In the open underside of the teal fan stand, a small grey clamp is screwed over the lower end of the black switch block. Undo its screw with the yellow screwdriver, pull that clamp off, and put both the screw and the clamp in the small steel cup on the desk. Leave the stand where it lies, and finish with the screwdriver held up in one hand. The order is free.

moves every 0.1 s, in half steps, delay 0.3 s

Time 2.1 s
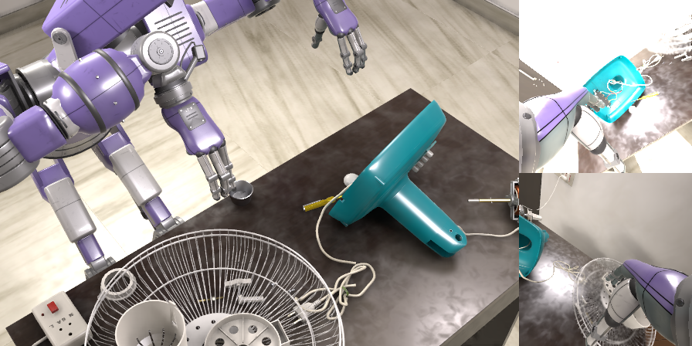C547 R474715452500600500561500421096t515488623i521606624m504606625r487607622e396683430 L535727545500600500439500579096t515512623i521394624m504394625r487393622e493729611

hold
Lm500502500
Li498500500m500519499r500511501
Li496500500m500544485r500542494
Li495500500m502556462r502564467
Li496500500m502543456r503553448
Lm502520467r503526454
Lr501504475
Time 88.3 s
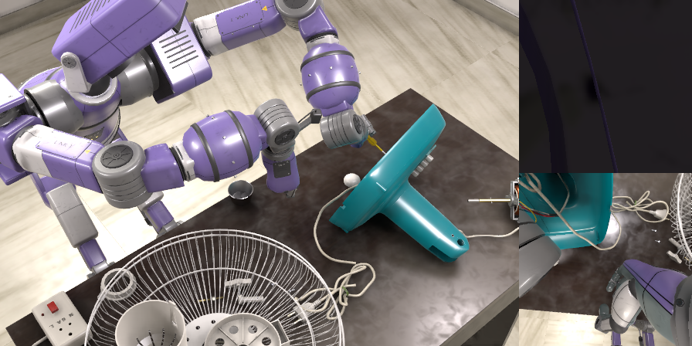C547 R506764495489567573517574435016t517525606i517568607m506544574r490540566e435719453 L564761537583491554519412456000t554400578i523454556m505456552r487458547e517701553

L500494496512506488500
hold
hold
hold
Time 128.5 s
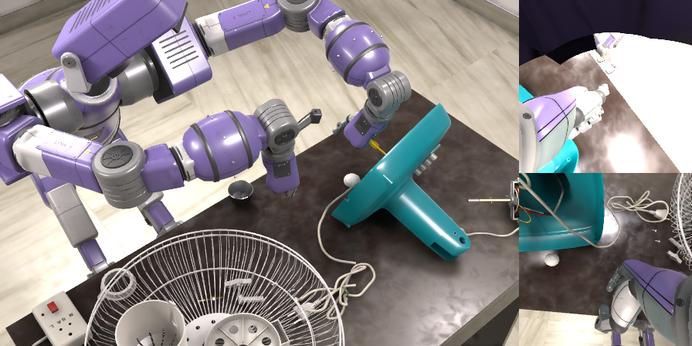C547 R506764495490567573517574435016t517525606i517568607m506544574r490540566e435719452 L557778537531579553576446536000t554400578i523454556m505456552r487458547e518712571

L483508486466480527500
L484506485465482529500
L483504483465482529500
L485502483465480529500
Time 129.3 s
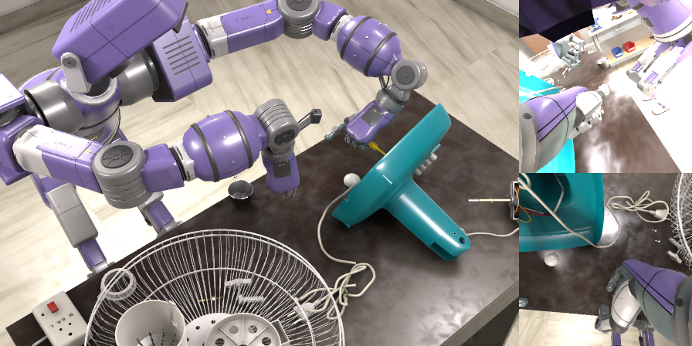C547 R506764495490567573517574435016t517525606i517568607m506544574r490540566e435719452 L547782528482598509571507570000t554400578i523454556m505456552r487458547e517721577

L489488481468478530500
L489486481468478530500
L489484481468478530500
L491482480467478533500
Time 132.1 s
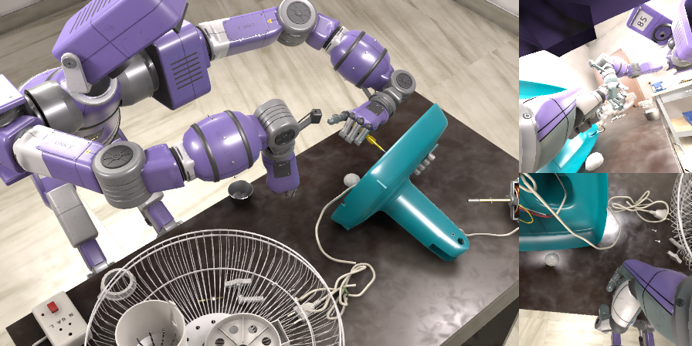C547 R506764495489567573517574435016t517525606i517568607m506544574r490540566e435719452 L539773520446574461536563569000t554400578i523454556m505456552r487458547e516730583

L535518541569546426500
L538504540574546426500
L540490534575546428500e506464475
L539478528576544432500
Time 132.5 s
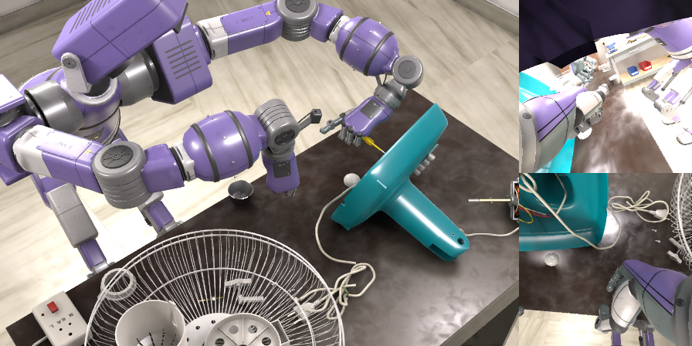C547 R506764496489567573517574435016t517525606i517568607m506544574r490540566e435719452 L545779530482598509574507567000t554400578i523454556m505456552r487458547e516722580

L537470523576544432500
L534462515576544432500
L532458507575544434500
L529458495575546434500e501446422
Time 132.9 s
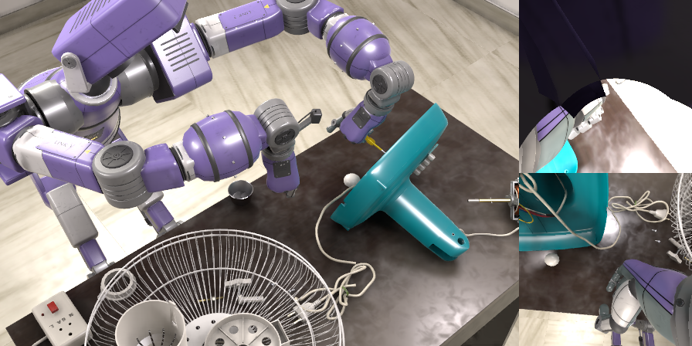C547 R506764496489567573517574435016t517525606i517568607m506544574r490540566e435719453 L556775538540573556575439526000t554400578i523454556m505456552r487458547e517714574

L524458489574546435500e496440405
L517460483565542441500e494456406
L509466482555534452500
L506478484541526465500
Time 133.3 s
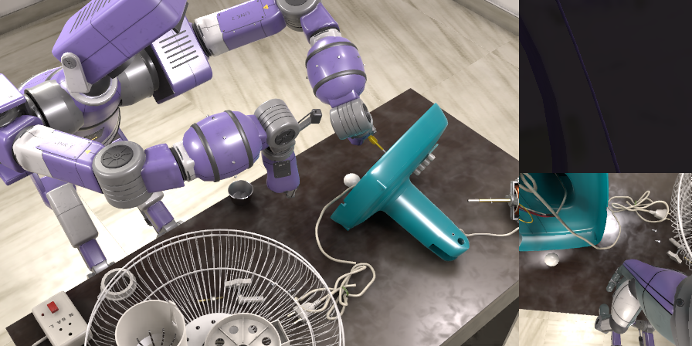C547 R506764495489567573517574435016t517525606i517568607m506544574r490540566e435719453 L564763538581509558535413464000t554400578i523454556m505456552r487458547e517703559

L503486488528518476500
L499494494515508489500
L499498498
L500500500500500500500
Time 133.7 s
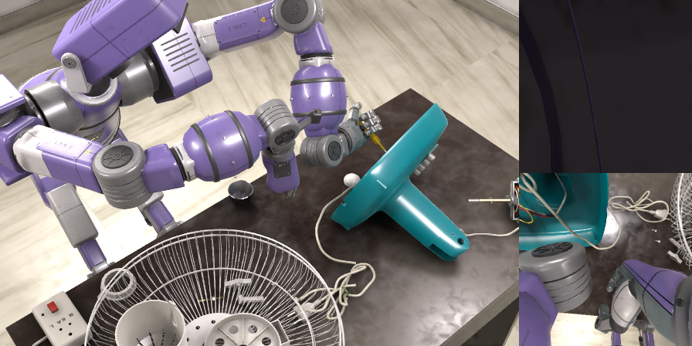C547 R506764495489567573517574435016t517525606i517568607m506544574r490540566e435719452 L566755534588468536500425433000t554400578i523454556m505456552r487458547e517700545

hold
L500500500502500499500
L498494496509502491500
L499490494516506486500
L501494493512504488500
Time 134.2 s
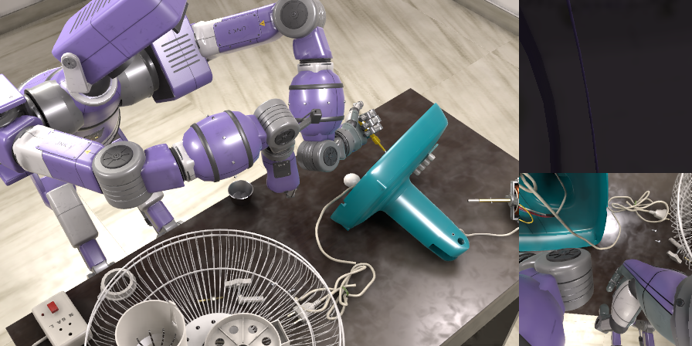C547 R506764495489567573517574435016t517525606i517568607m506544574r490540566e435719452 L566755534587466535499426432000t554400578i523454556m505456552r487458547e517701544

hold
hold
L500500500
hold
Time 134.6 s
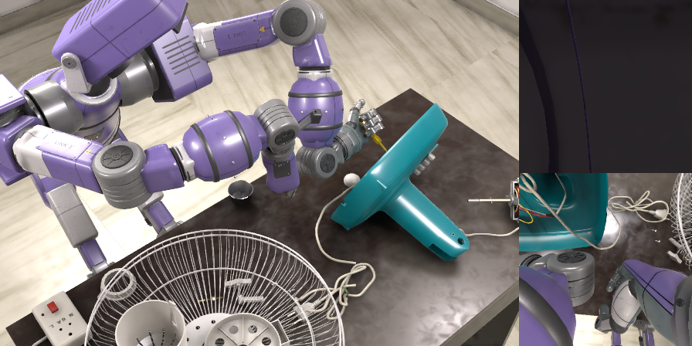C547 R506764495489567573517574435016t517525606i517568607m506544574r490540566e435719452 L566754532585457530492432427000t554400578i523454556m505456552r487458547e517702540

hold
L500502500
hold
L501502497
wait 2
L502502499
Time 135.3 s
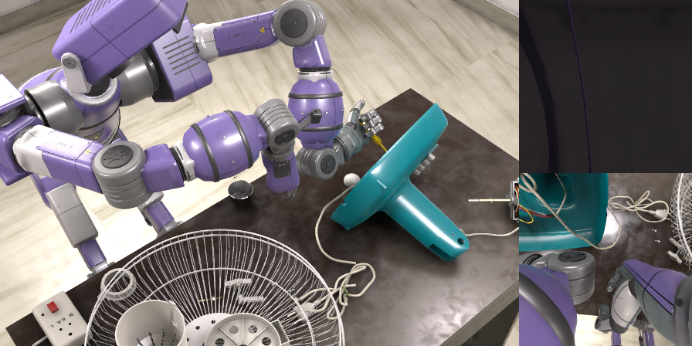C547 R506764495489567573517574435016t517525606i517568607m506544574r490540566e435719452 L566754532585457530492432427000t554400578i523454556m505456552r487458547e517702540

L504502498
hold
hold
hold
hold
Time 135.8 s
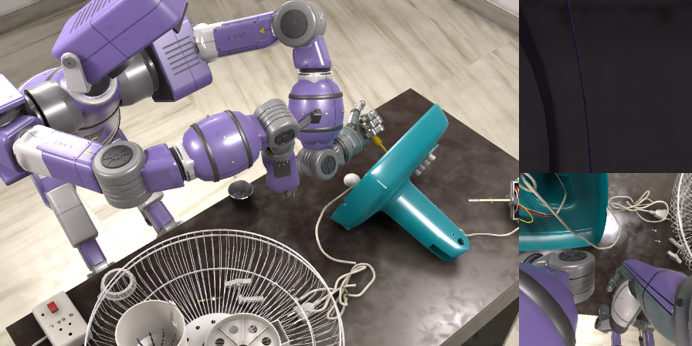C547 R506764495489567573517574435016t517525606i517568607m506544574r490540566e435719452 L567754532585458530492432427000t554400578i523454556m505456552r487458547e517702539

hold
L501500502499498503500
L501500502497498503500
L501502502495498504500
L501502502495498503500
L503500501496498502500
L502500499
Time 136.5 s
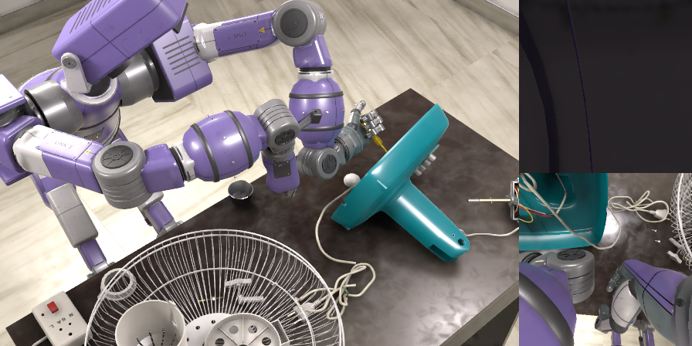C547 R506764495489567573517574435016t517525606i517568607m506544574r490540566e435719452 L567755532586460532494430428000t554400578i523454556m505456552r487458547e517702540

hold
L501500497
hold
hold
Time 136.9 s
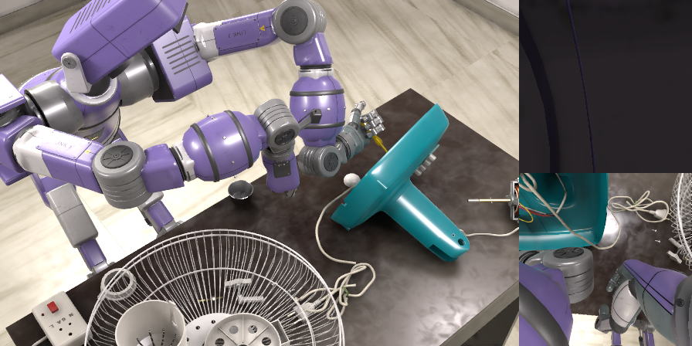C547 R506764496489567573517574435016t517525606i517568607m506544574r490540566e435719452 L567755533586462533495429429000t554400578i523454556m505456552r487458547e517702541

hold
L500500500
L498500501
L498498501501500497500
L500496500503502497500
L500496500504502498500
L500498500502500499500
